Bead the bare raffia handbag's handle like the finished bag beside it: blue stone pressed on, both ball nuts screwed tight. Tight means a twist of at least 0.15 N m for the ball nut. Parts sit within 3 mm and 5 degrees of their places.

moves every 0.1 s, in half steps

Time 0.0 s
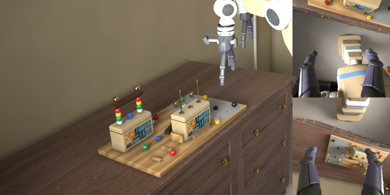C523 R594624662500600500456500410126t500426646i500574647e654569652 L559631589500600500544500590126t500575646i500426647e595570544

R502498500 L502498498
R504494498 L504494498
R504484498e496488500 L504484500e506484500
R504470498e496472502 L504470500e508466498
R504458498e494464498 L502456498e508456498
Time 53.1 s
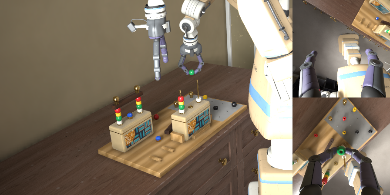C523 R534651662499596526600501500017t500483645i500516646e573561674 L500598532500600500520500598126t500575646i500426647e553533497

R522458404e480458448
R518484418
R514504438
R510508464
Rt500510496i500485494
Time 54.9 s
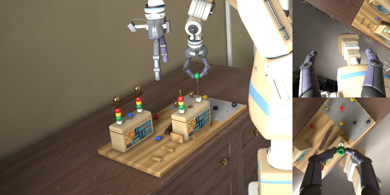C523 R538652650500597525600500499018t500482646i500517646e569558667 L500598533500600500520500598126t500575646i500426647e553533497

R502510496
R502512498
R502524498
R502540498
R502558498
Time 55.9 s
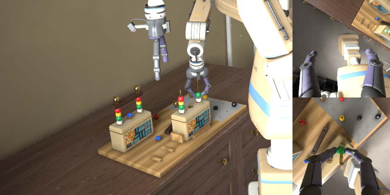C523 R538674650500597526600500499019t500482646i500517646e558571667 L500598532500600500520500598126t500575646i500426647e553533497

Rt500497500i500503500
Rt500496500i500504500
hold
hold
R508500522498510502500t500498500i500503500
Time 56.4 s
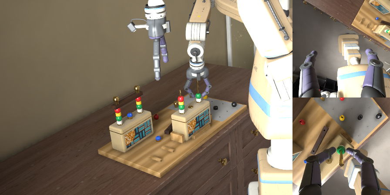C523 R538674650500597525600500499027t500477646i500521646e558571667 L500598532500600500520500598126t500575646i500426647e553533497

R516504550496518504500
R522512576494526508500e564536574
R524520588492534508500e578546580
R526524590492538508500e584552572
R524524586492538508500e582552558
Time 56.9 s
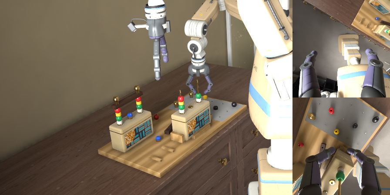C523 R542679670500598518596505473031t500476646i500523646e576581685 L500598533500600500520500598126t500575646i500426647e553533497

R524522582492540508500e574546542
R522522578492540506500e566546532
R520522580492540506500e558542524
R520522580492538506500e546540516
R520524580492538504500
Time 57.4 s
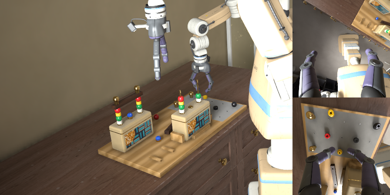C523 R547686693500600509579505439031t500476646i500523646e594593694 L500597532500600500520500598126t500575646i500426647e553533496

R522526584492540504500
R522526586492538504500
R522526586494536502500
R520520572496528502500e486520496
R514512550498518502500e488524498
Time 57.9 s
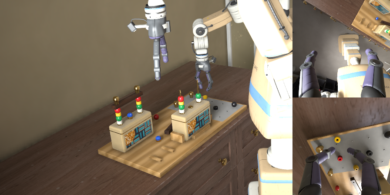C523 R553694716500600500554500416031t500476646i500523646e596599695 L500598533500600500520500598126t500575646i500426647e553533496

R508504524500508500500
hold
hold
hold
R502518498
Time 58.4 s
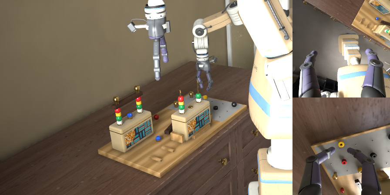C523 R553695719500600500551500414031t500476646i500523646e595600695 L500598532500600500520500598126t500575646i500426647e553533496

R500538498
R500544498
R502538498t500505500i500495500
R502526496t500502500i500499500
R502512496t500506499i500491498
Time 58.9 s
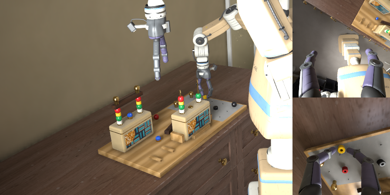C523 R553706720501600500551500414026t500479646i500521646e591605694 L500598533500600500520500598126t500575646i500426647e553533496

R502502498t500504500i500496500
R502498498i500497501
Rt500499501i500501501
Rt500505498i500492497
R502492494i500491496
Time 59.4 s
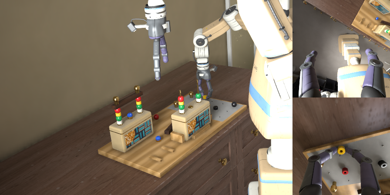C523 R553706720500600500551500414020t500481646i500518646e591606694 L500598532500600500520500598126t500575646i500426647e553533496

R498472482t500508498i500490497
R494448468t500507498
R490432448t500507498i500490497
R486424430t500508497i500487496
R482424422t500510496i500485494
